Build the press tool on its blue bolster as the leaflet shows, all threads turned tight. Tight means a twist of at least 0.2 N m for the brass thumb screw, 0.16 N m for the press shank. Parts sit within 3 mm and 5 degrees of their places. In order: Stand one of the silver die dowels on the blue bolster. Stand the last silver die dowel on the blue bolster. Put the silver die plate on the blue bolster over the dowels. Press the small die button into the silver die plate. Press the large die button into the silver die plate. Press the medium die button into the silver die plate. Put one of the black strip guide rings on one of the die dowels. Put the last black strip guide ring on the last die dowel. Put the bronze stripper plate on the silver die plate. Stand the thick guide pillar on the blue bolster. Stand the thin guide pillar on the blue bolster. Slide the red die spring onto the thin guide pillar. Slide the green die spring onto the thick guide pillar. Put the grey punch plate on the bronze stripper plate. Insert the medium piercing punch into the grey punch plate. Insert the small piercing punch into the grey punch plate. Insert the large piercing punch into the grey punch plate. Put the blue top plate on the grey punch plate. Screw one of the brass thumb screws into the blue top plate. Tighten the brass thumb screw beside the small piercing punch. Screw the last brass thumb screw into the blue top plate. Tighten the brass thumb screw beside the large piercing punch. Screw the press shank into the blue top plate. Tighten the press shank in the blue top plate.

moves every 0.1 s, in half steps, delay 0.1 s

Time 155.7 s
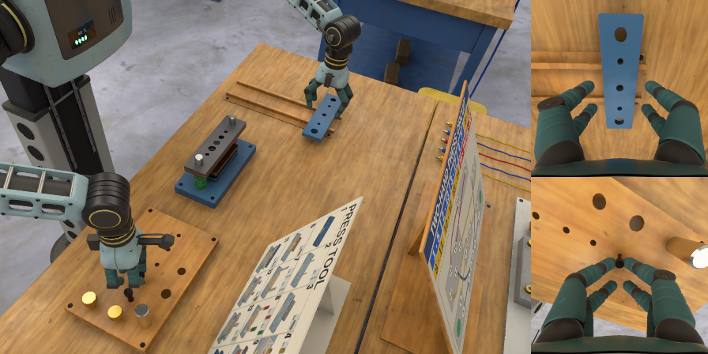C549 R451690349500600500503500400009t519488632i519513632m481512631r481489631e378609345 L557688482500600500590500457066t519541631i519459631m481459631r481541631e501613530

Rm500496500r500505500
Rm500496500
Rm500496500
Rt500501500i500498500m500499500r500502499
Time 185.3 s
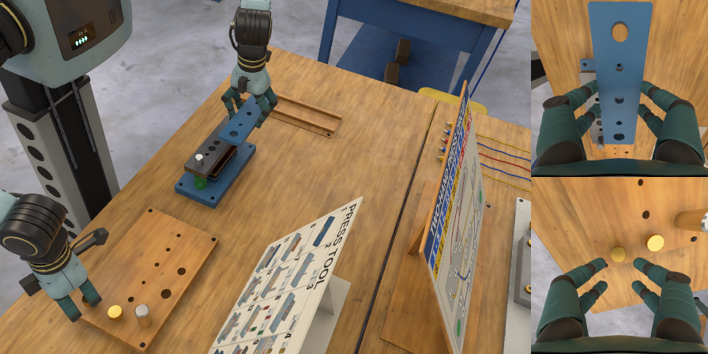C549 R431685333500600500573500432036t519474631i519526631m481526631r481474631e357613350 L502666441501600501590500457049t519532630i519467631m481467631r481533631e500599517

L414500446e488498436
R499498504 L438498462e490500451
L464500481e494500473
L481502492
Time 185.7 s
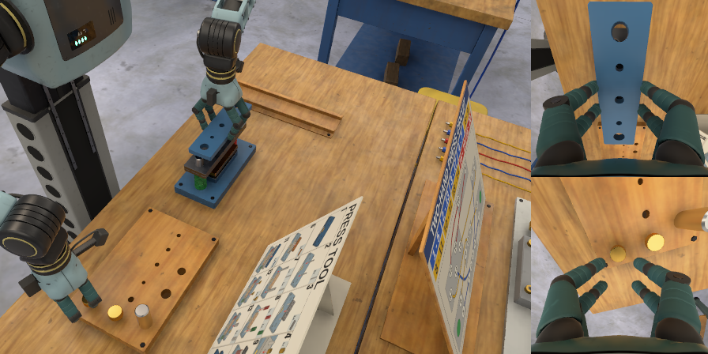C549 R431685333500600500573500432036t519474631i519526631m481526631r481474631e357613350 L488667431501600501590500457049t519532630i519467631m481467631r481532631e499599506

L492504500
L497502501
L497500501
L497498501
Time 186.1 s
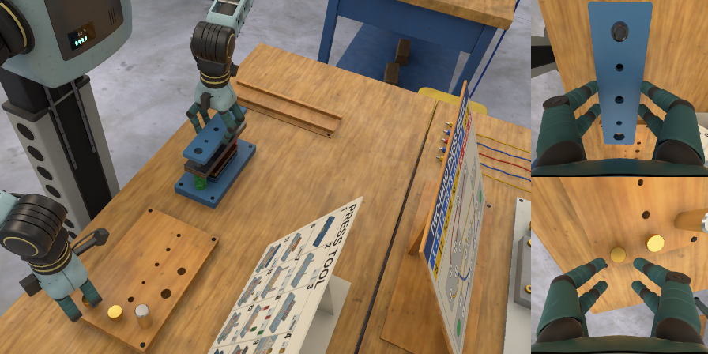C549 R431685333500600500573500432036t519474631i519526631m481526631r481474631e357613350 L486669430500600500590500457049t519532630i519467631m481467631r481533631e498599504

L497496503
L499496504
hold
Lt500472491i500545479
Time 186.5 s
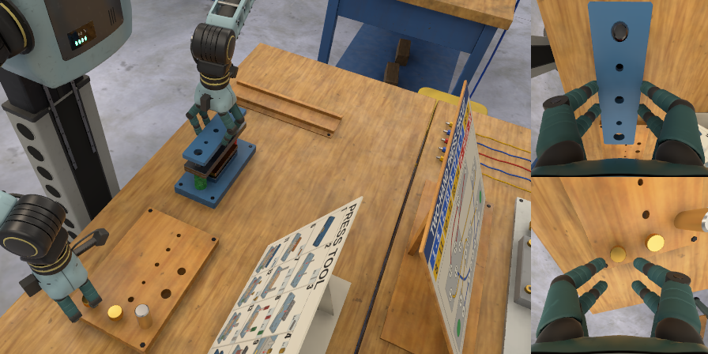C549 R431685333500600500573500432036t519474631i519526631m481526631r481474631e357613350 L485669430500600500590500457049t519532630i519467631m481467631r481533631e498600504

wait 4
R498496506 L498492506
hold
R498496506 L500494506
hold
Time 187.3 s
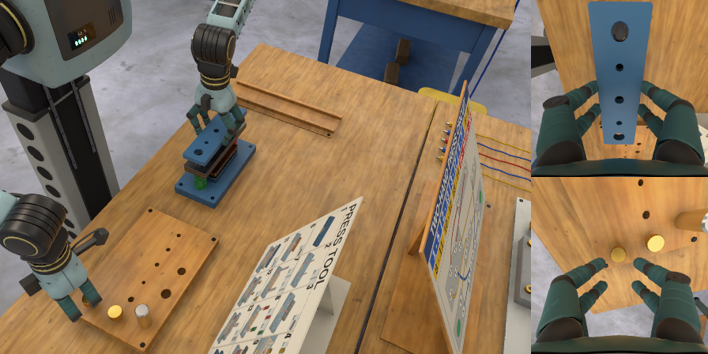C549 R431685333500600500573500432036t519474631i519526631m481526631r481474631e357613350 L486669430500600500590500457049t519532630i519467631m481467631r481533631e498600504

L499494504
R499498504
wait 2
L499496504
L499500504
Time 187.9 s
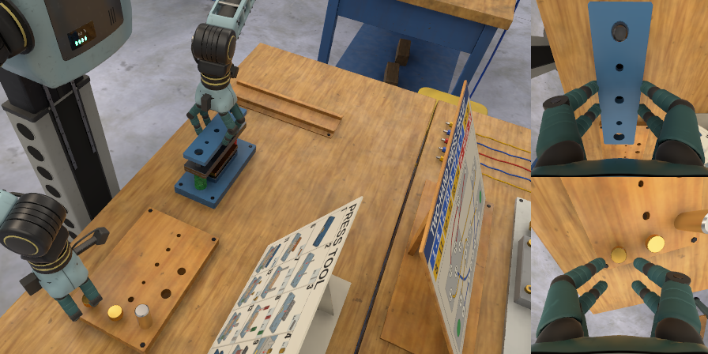C549 R431685334500600500573500432036t519474631i519526631m481526631r481474631e357613350 L486670430500600500590500457049t519532630i519467631m481467631r481533631e498600504

L499504504
L497504503
L497502503
hold
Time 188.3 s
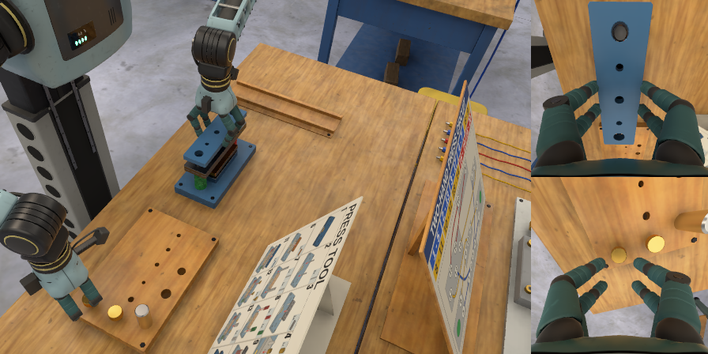C549 R431685334500600500573500432036t519474631i519526631m481526631r481474631e357613350 L486671430500600500590500457049t519532630i519467631m481467631r481533631e499600504

L499496504
hold
hold
R497506503 L499504504
R497516503 L499514504
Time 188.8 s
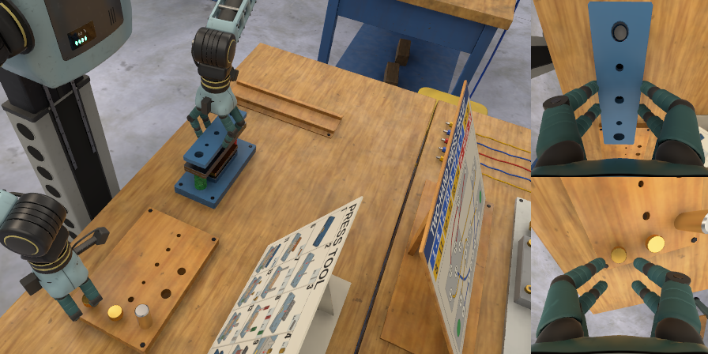C549 R431685334500600500573500432036t519474631i519526631m481526631r481474631e357613350 L486672430500600500590500457049t519532630i519467631m481467631r481533631e499601504

R497528503 L497520503
R499538504 L497524503t500478494i500535487m500535487r500465487
R499536504 L497516501t500492499i500513498m500513498r500487498
R499526504t500506500i500494500m500495500r500505500 Lt500501500i500499500m500499500r500501500
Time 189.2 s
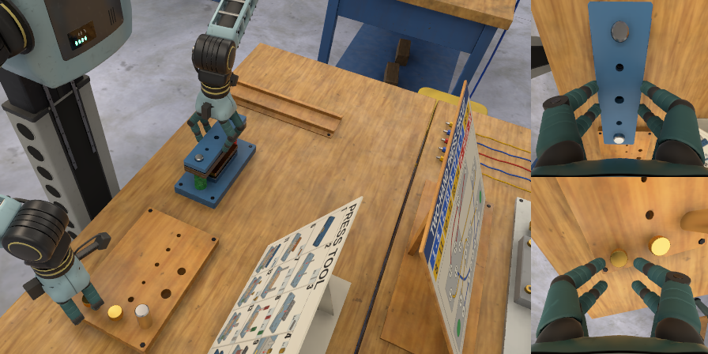C549 R431690334500600500573500432036t519474631i519526631m481526631r481474631e358613349 L486676430500600500590500457049t519533630i519467631m481467631r481533631e499602504

R499514504500498500500t500502500i500498500m500499500r500502500 Lt500503500i500497500m500497500r500503500
Rt500504499i500493499m500493499r500507499 L499496504t500505500i500495500m500496500r500505500
Rt500505500i500495500m500496500r500504500 L499486504t500507500i500493500m500493500r500507500
Rt500504500r500504500 L501472509m500494500
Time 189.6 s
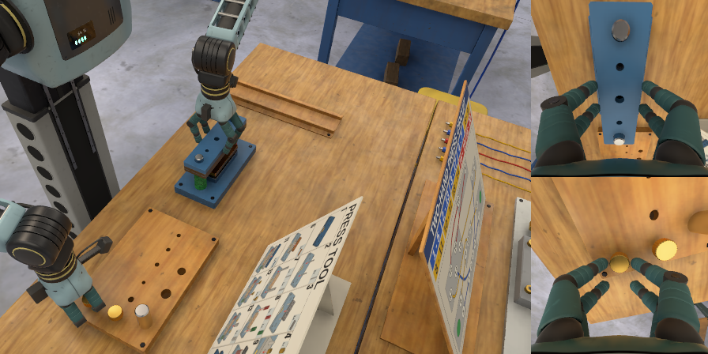C549 R431692334500600500574500432027t519478630i519522631m481522630r481478630e359613349 L486676430500600500590500457058t519537631i519463631m481463631r481537631e499603503

Rt500504501i500496501m500497501r500504501 L507452523t500503500i500497500m500496500
Rt500498500i500501500m500496500 L516440545m500499500r500501500
Rm500496500r500504500 L528442578
R499496502t500503499i500496499m500498499r500502499 L540452609
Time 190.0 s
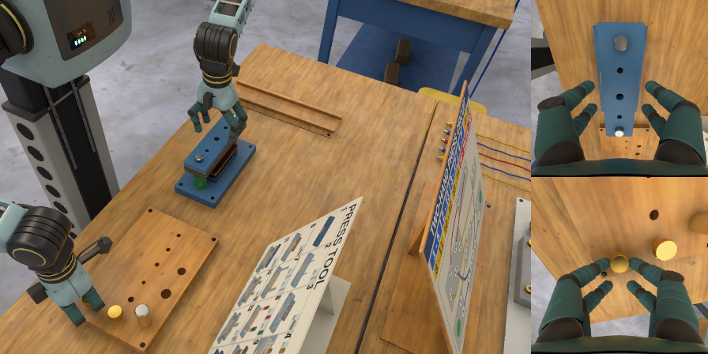C549 R431692334500600501574500432023t519480631i519520632m481518631r481482631e359613349 L487670432500600500590500457066t519541631i519459631m481459631r481541631e499600507

R499488502t500507498i500490497m500495498r500506497 L550464630
R499474504t500510497i500486496m500490496r500510496 L553470640
R500452506t500510497i500485495m500490496r500510496 L554472644e482496645
R504434514498498499500 L554472644e471500642
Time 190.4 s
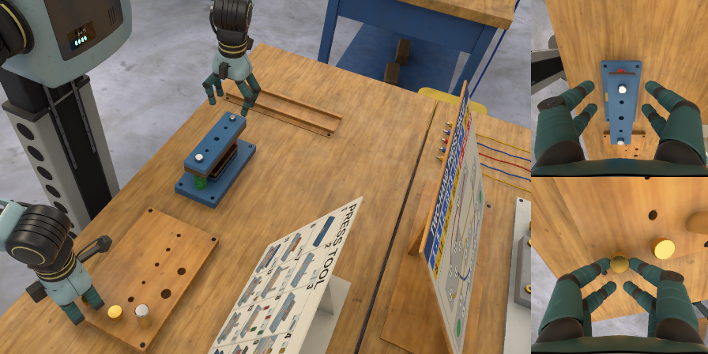C549 R431690334500600500574500432021t519482631i519519631m481511628r481490628e359613349 L494663452500600499590499457066t519541631i519459631m481459631r481541631e500598526

R518432535498488499500m500497499 L554474644e460502636
R534440559500478500500 L554474644
R553450585499468502500r500501500 L551476639
R564456604499462502500 L548478630
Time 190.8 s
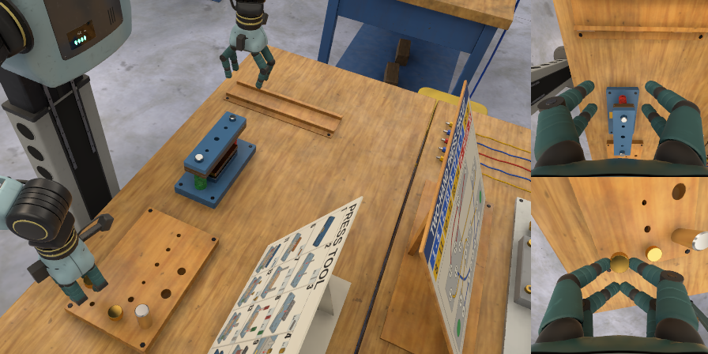C549 R433682338501600500577499436021t519482631i519519631m481508627r481493627e358612349 L502659471501600499590499457066t519541631i519459631m481459631r481541631e494598548

R571460616500458500500 L537484604
R572462620502458501500e583466484 L526488577
R571462622503456499500e592460487 L515492546
R572462620502456501500
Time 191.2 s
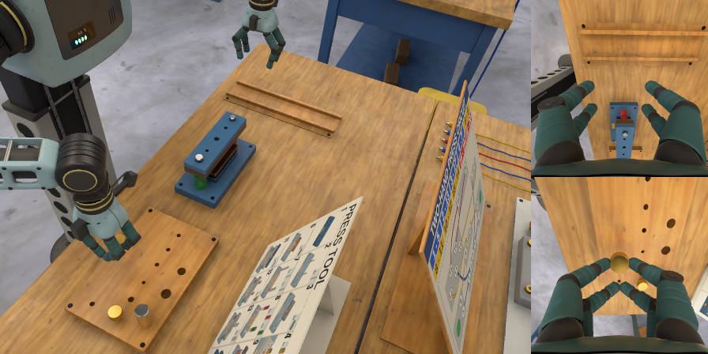C549 R445675356500600499590500456021t519482631i519519631m481508627r481493627e368609347 L508656490500600499590500457066t519541631i519459631m481459631r481541631e486601562

R571462622500456500500
R571462622501456498500
R573464623503456499500
R573462623503454499500
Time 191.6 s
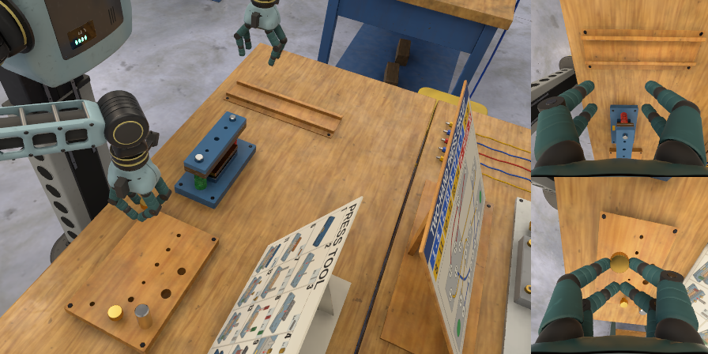C549 R456669375500600499598500478021t519482631i519519631m481508627r481493627e384603346 L509656491500600500590500457066t519541631i519459631m481459631r481541631e485602564

R573462623503454499500e622462533
R572462625503454499500
R573464623503456499500
R573466623503456499500
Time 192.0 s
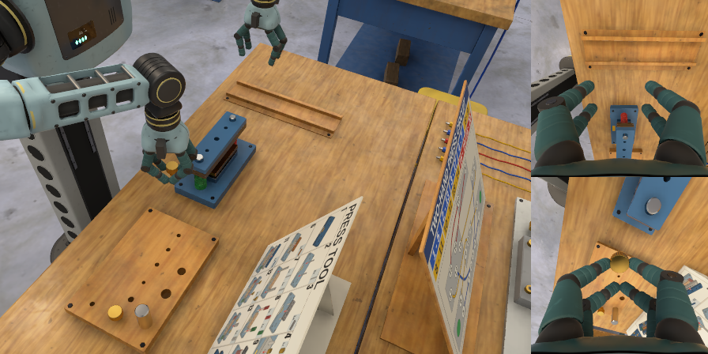C549 R467664394500600499600500502021t519482631i519519631m481508627r481493627e403597350 L509656491500600500590500457066t519541631i519459631m481459631r481541631e485602564

R572474625503456499500
R574484626503454499500e614490579
R574496626501454498500e609494588
R574504626501454498500
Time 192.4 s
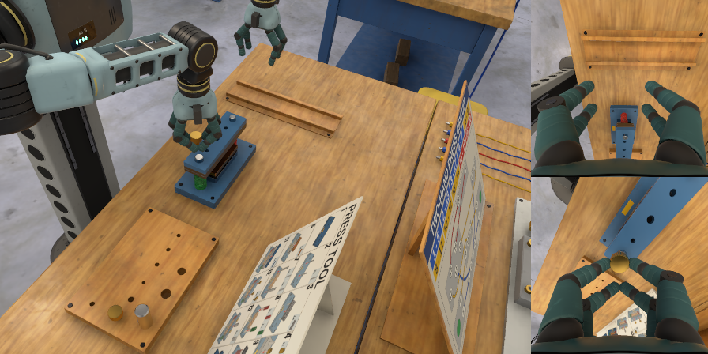C549 R479660413499600499597501526020t519482631i519519631m481507627r481493627e421594360 L509656491500600500590500457066t519541631i519459631m481459631r481541631e485602564

R570508618501456498500
R563508607503460499500
R549508584503468497500
R534506561503478497500
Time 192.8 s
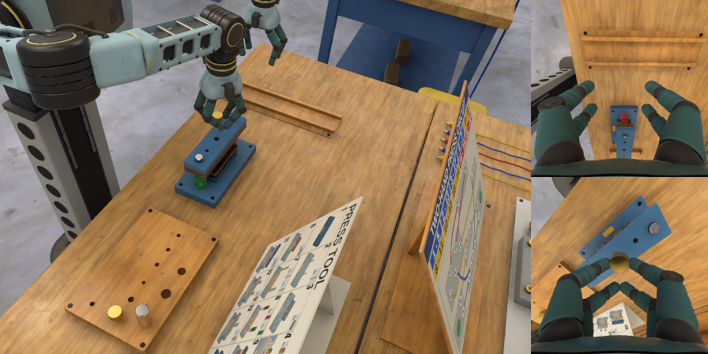C549 R488661429499600499589502545020t519482631i519519631m481507627r481493627e436595375 L509656492500600500590500457066t519541631i519459631m481459631r481541631e485602564

R519506533
R510508516
R503508505501498498500
R500508500
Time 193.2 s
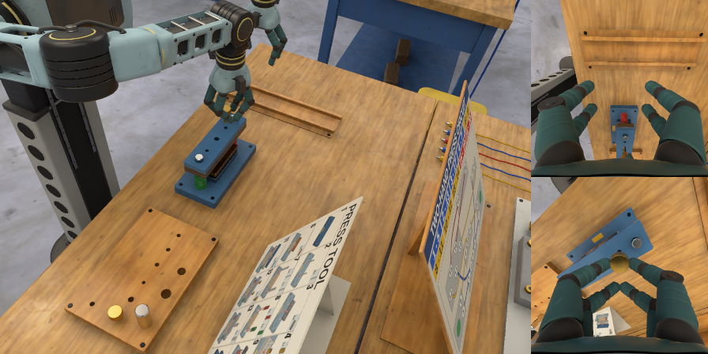C549 R493662437500600500585500553020t519482631i519519631m481507627r481493627e440597382 L509656492500600500590500457066t519541631i519459631m481459631r481541631e485602564

R498506499
R498504499
hold
R496502499
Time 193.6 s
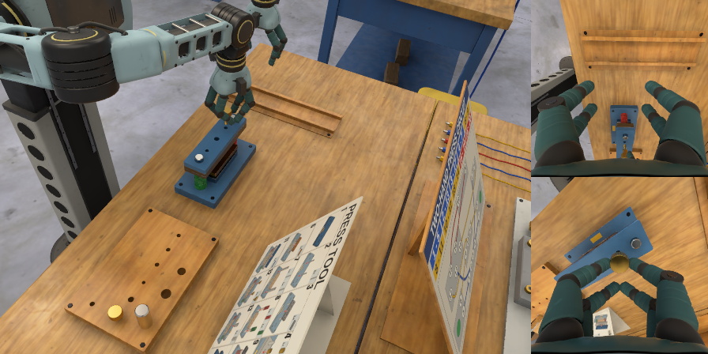C549 R493663437500600500585500553020t519482631i519519631m481507627r481493627e441597382 L509656492500600500590500457066t519541631i519459631m481459631r481541631e485602564

R496500499
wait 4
R497498497 L497498497
R495500494 L495498494
hold
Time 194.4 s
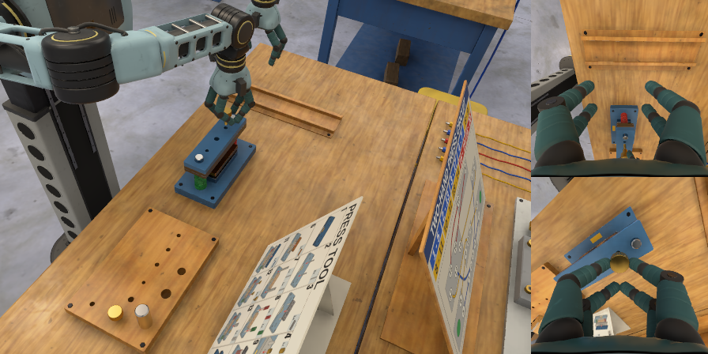C549 R493664437500600500585500553020t519482631i519519631m481507627r481493627e441597382 L509656492500600500590500457066t519541631i519459631m481459631r481541631e485602564

hold
hold
hold
R496502499
R496508499498500499500
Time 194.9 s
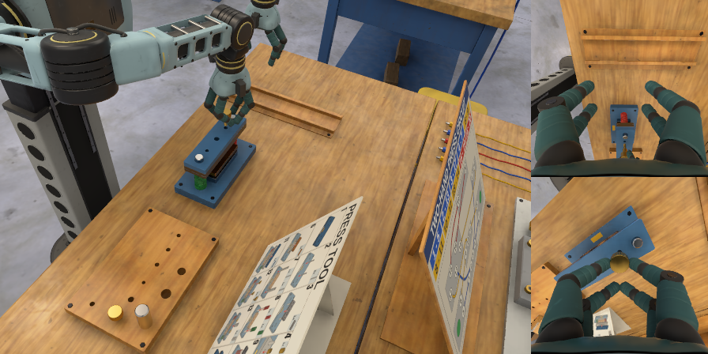C549 R493664436500600500585500553020t519482631i519519631m481507627r481493627e440597381 L509656491500600500590500457066t519541631i519459631m481459631r481541631e485602564

R496510499
R496510499
R496508499
R496506499
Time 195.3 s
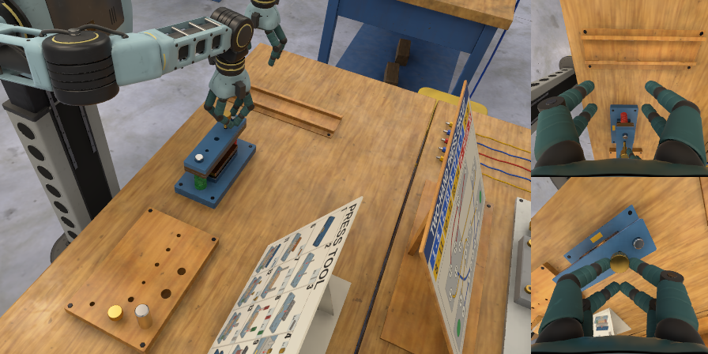C549 R493666436500600499585501553020t519482631i519519631m481507627r481493627e441598382 L509656491500600500590500457066t519541631i519459631m481459631r481541631e485602564

R496504499
R496504499
hold
hold
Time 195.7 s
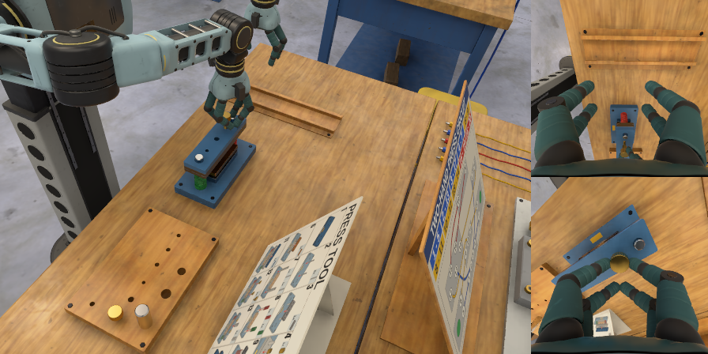C549 R493667436500600499585501553020t519482631i519519631m481507627r481493627e441598382 L509656491500600500590500457066t519541631i519459631m481459631r481541631e485602564

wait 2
R498500499
R498504499
R498508499
R496510499
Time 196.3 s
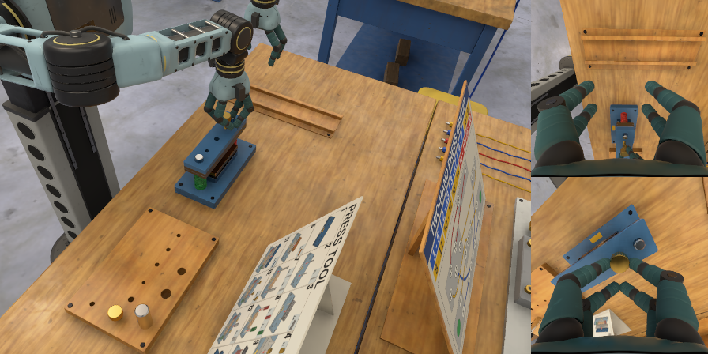C549 R493667436500600499585501553020t519482631i519519631m481507627r481493627e441599382 L509656491500600500590500457066t519541631i519459631m481459631r481541631e485602564

R496510499
R496508499500504500500
R492504498500528500500
R487502496500560500500
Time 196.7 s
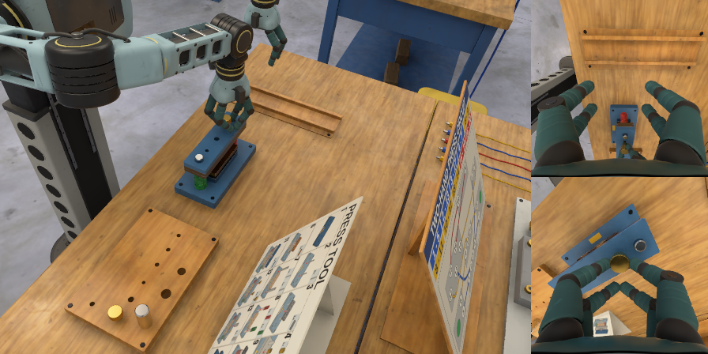C549 R493669436500600499585501553021t519482631i519519631m481507627r481493627e441599382 L509656491500600500590500457066t519541631i519459631m481459631r481541631e485602564

R480500496500598500500e494486494
R476500497501628498500e492480493
R472500502501648498500e493478496
R471500506501656498500e494480498
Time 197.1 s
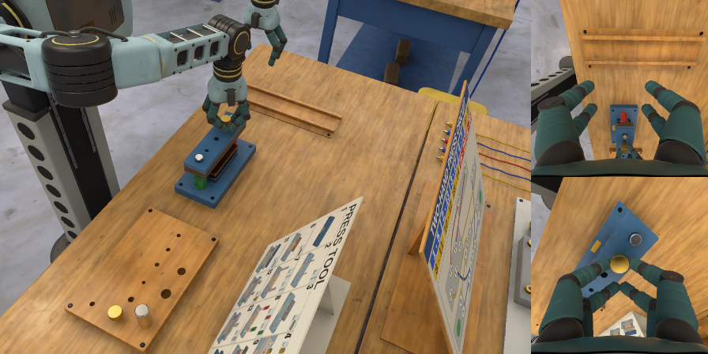C549 R491669435500600499599500514020t518482631i519519631m481507627r481493627e440598381 L509656491500600500590500457066t519541631i519459631m481459631r481541631e485602564

R474500511500660500500e496476505
R476500516500660500500
R481500519500662500500
R485500522501662498500
